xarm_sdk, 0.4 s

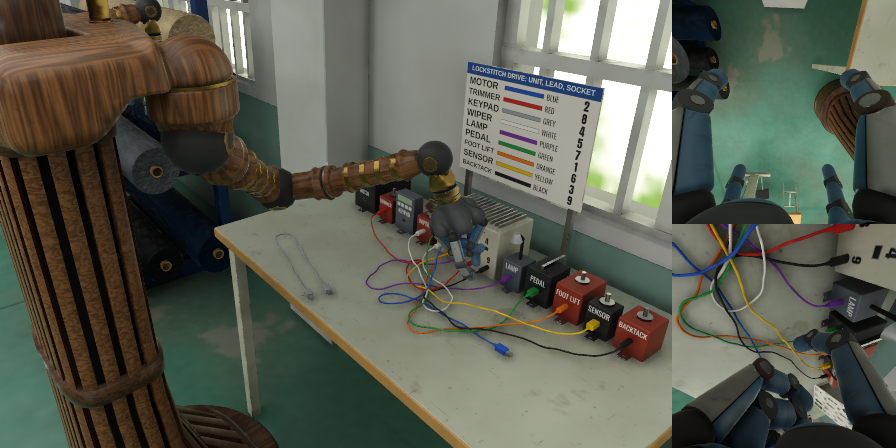R 639 -458 928, 19 -34 -92, 43 -82 39, 0, tips 0 32 125, 32 0 176, -1 -29 69, -33 0 177. L 400 650 1162, 0 0 -100, 67 -74 0, 195, tips 0 110 179, 110 0 179, 0 -110 179, -110 0 179. Base. Camera -351 -1149 1640, 57 69 -45, 77 -64 -2
right.set_servo_cartesian([638.6, -458.0, 928.3, 157.2, -0.4, 27.8])
right.set_gripper_position(0)
right.move_thumb(0.0, 32.2, 125.2)
right.move_index(31.8, -0.3, 176.4)
right.move_middle(-0.7, -28.8, 68.6)
right.move_ring(-32.9, 0.0, 177.1)
left.set_servo_cartesian([399.7, 649.8, 1161.8, 179.8, 0.1, 42.2])
left.set_gripper_position(850)
left.move_thumb(0.0, 109.7, 178.8)
left.move_index(109.8, 0.0, 178.8)
left.move_middle(0.0, -109.7, 178.9)
left.move_ring(-109.8, 0.0, 178.8)
base.move(0.0, 0.0, 0.0)

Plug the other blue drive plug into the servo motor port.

right.set_servo_cartesian([601.0, -521.4, 922.6, 155.9, 0.0, 4.8])
right.move_thumb(0.0, 32.5, 124.2)
right.move_index(33.5, -0.3, 178.0)
right.move_middle(0.6, -25.8, 59.1)
right.move_ring(-33.9, 0.0, 178.0)
left.set_servo_cartesian([399.6, 649.9, 1161.7, 179.8, 0.1, 42.2])
base.move(-0.1, 0.0, 0.0)
